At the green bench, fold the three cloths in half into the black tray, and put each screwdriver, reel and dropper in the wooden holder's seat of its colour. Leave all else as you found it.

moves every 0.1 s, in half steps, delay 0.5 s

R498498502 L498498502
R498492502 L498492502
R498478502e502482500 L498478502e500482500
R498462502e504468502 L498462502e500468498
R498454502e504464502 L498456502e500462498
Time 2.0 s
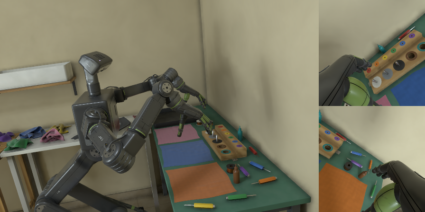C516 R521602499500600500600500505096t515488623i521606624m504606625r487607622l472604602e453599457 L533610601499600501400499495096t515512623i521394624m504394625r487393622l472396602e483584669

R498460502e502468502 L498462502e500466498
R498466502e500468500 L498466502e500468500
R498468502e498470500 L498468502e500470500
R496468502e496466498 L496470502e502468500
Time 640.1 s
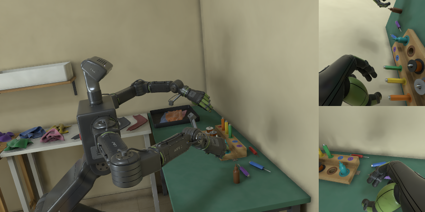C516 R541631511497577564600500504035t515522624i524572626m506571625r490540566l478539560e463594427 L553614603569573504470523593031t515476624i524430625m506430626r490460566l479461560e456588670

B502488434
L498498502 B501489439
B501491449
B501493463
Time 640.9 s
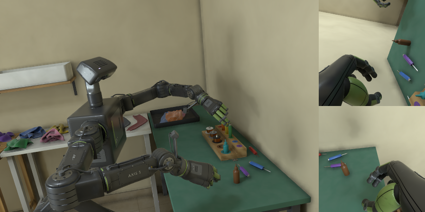C516 R523631461519577561596500471035t515522624i524572626m506571625r490540566l478539560e424594409 L565614544566573481503523597031t515476624i524430625m506430626r490460566l479461560e493588642

hold
hold
hold
hold
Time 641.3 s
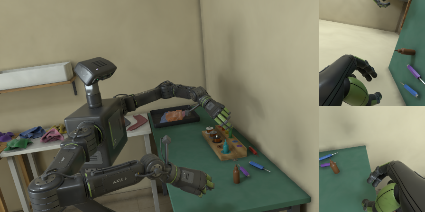C516 R518631454522577560594500466035t515522624i524572626m506571625r490540566l478539560e413594406 L564614534565573478508523597031t515476624i524430625m506430626r490460566l479461560e500588634

hold
L500498502498496502500
L502500500496492504500
L504502496494488506500
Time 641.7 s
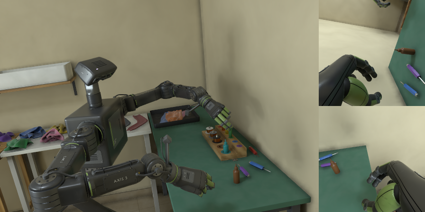C516 R518631454522577560594500466035t515522624i524572626m506571625r490540566l478539560e414594407 L564614535565573478508523597031t515476624i524430625m506430626r490460566l479461560e500588634

L508504496490480508500
L510506496488474510500
L510508494486472512500
L512508494484470512500
L512508494484470512500
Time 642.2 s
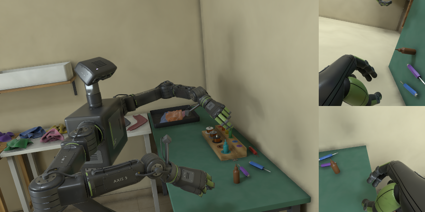C516 R518631454522577560594500466035t515522624i524572626m506571625r490540566l478539560e414594407 L565615535565573479505524597031t515476624i524430625m506430626r490460566l479461560e500588633

L512506494486470512500
L514506496486470512500
L514506496484468512500
L512508496484470512500e510514476
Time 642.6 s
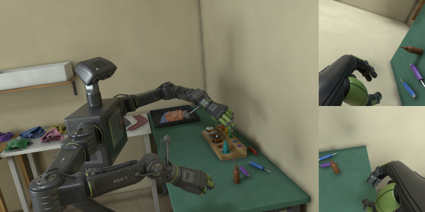C516 R518631454522577560594500466035t515522624i524572626m506571625r490540566l478539560e414594407 L567616533562577484486532594031t515476624i524430625m506430626r490460566l479461560e501590631

L512508494486470512500
L512508494486470514500
L512508494486470514500
L514506496486470512500
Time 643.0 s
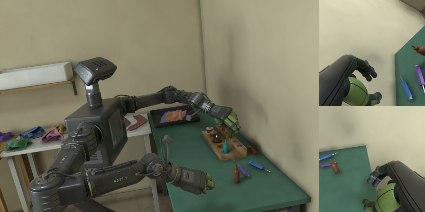C516 R518631454522577560594500466035t515522624i524572626m506571625r490540566l478539560e414594407 L570619532558581489462539584031t515476624i524430625m506430626r490460566l479461560e504595627

L512506496486470512500
L512508496486470512500
L512508494486470512500
L512510494486470512500
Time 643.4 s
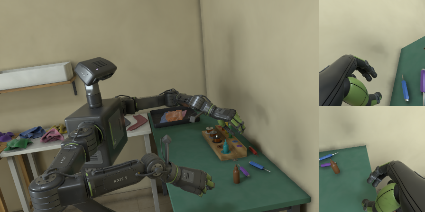C516 R518631454522577560594500466035t515522624i524572626m506571625r490540566l478539560e414594407 L573621530551586492440542568031t515477624i524430625m506430626r490460566l479461560e506599621

L512512496486470512500
L514514496486470512500
L514516496486472512500
L514518496486472512500e504504464
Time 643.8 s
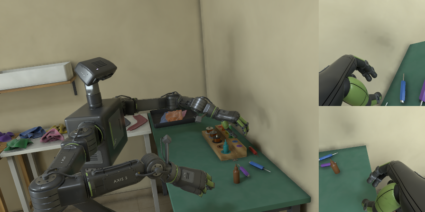C516 R518631454522577560594500466035t515522624i524572626m506571625r490540566l478539560e414594407 L576623529544590494422541547031t515476624i524430625m506430626r490460566l479461560e508602614

L514520496486470512500e504502460
L514520496486470512500
L514522496486470512500
L514522496486470512500
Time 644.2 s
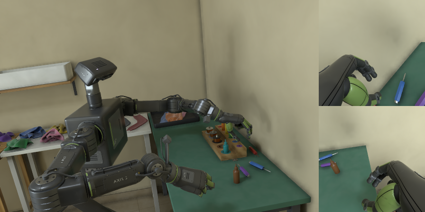C516 R518631454522577560594500466035t515522624i524572626m506571625r490540566l478539560e414594407 L579627527536593493410537523031t515476624i524430625m506430626r490460566l479461560e509604606

L514522496486470512500
L514524498486472512500
L514530498486470514500
L514534498486470512500
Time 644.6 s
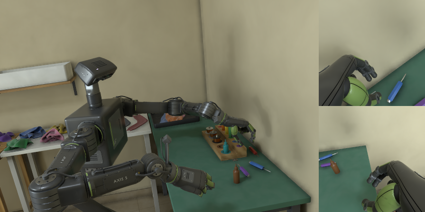C516 R518631454522577560594500466035t515522624i524572626m506571625r490540566l478539560e414594407 L582632526529595491404529498031t515476624i524430625m506430626r490460566l479461560e510605598

L512538498488474510500
L510538500490478508500
L506530502492484506500
L502520504496492504500
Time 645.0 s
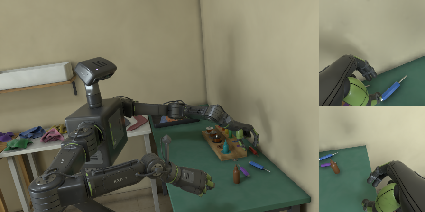C516 R518631454522577560594500466035t515522624i524572626m506571625r490540566l478539560e414594407 L585637524522597486405518474031t515476624i524430625m506430626r490460566l479461560e509607588

L500508504498496502500
hold
hold
hold
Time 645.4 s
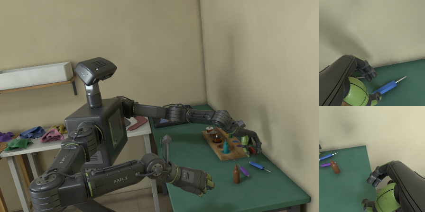C516 R518631454522577560594500466035t515522624i524572626m506571625r490540566l478539560e414594407 L588646523517597481412506454031t515476624i524430625m506430626r490460566l479461560e508609579

L500498502
L500502502
L500504500
L500508500
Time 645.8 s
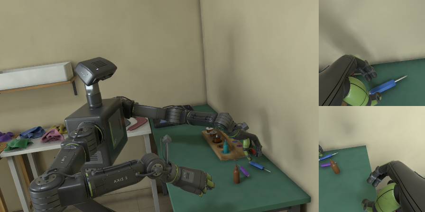C516 R518631454522577560594500466035t515522624i524572626m506571625r490540566l478539560e414594407 L589649523516597479414503450031t515476624i524430625m506430626r490460566l479461560e507610577

L500508500500500498500
L500508502
L500508502
L500510502500498500500e500494492
L500510500e500492492
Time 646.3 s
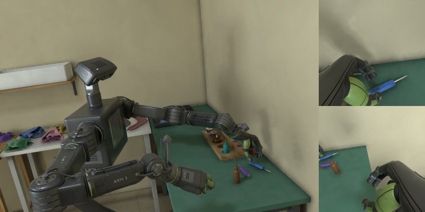C516 R518631454522577560594500466035t515522624i524572626m506571625r490540566l478539560e414594407 L589650523516597479414503450031t515477624i524430625m506430626r490460566l479461560e507610577

L500506500e500496492
L498508502e500500496
L498508502e500498498
L500508502e498500496
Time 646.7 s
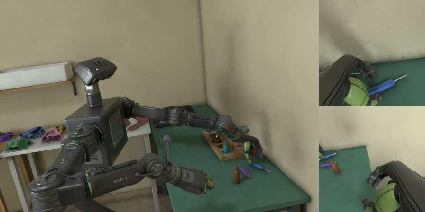C516 R518631454522577560594500466035t515522624i524572626m506571625r490540566l478539560e414594407 L590652523516597480414504450031t515476624i524430625m506430626r490460566l479461560e507611576

L498508502e498502496
L496510502e500500496
L498508502e500498496
L500508502e498500496
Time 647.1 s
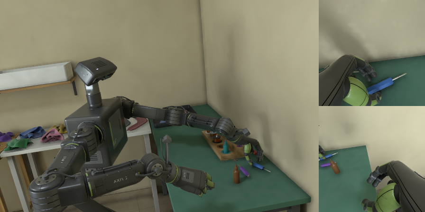C516 R518631454522577560594500466035t515522624i524572626m506571625r490540566l478539560e414594407 L590655523517597480414504449031t515477624i524430625m506430626r490460566l479461560e507610576

L498508502e500500496
L498498502e498500498
L498496502
hold
